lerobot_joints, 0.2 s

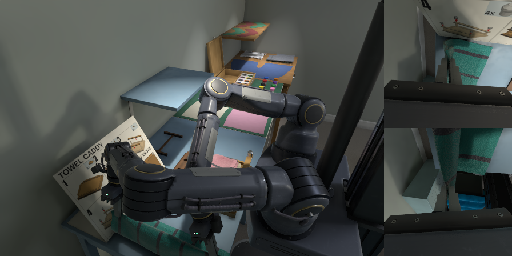R joints -30 87 42 80 -44 49 82, 226 279 116, -37 22 -90, 0 -97 -24, 3. L joints 31 68 48 78 -85 78 39, 567 277 117, 0 24 -97, -1 -97 -24, 4. Torso joints 591. Base. Camera 125 654 794, 34 -77 -54, -91 -41 0
{"right_j1.pos": -30.5, "right_j2.pos": 86.8, "right_j3.pos": 41.6, "right_j4.pos": 79.8, "right_j5.pos": -43.8, "right_j6.pos": 48.9, "right_j7.pos": 81.7, "right_grip.pos": 3, "left_j1.pos": 30.9, "left_j2.pos": 68.1, "left_j3.pos": 48.4, "left_j4.pos": 77.6, "left_j5.pos": -84.8, "left_j6.pos": 77.7, "left_j7.pos": 39.2, "left_grip.pos": 3, "t1.pos": 591.5, "forward.pos": 0.0, "left.pos": 0.0, "turn_left.pos": 0.0}

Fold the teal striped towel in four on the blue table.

{"right_j1.pos": -31.7, "right_j2.pos": 89.4, "right_j3.pos": 41.2, "right_j4.pos": 76.5, "right_j5.pos": -43.9, "right_j6.pos": 50.0, "right_j7.pos": 81.1, "right_grip.pos": 0, "left_j1.pos": 32.4, "left_j2.pos": 69.3, "left_j3.pos": 48.2, "left_j4.pos": 76.9, "left_j5.pos": -85.1, "left_j6.pos": 76.0, "left_j7.pos": 37.9, "left_grip.pos": 2, "t1.pos": 592.0, "forward.pos": 0.0, "left.pos": 0.0, "turn_left.pos": 0.0}
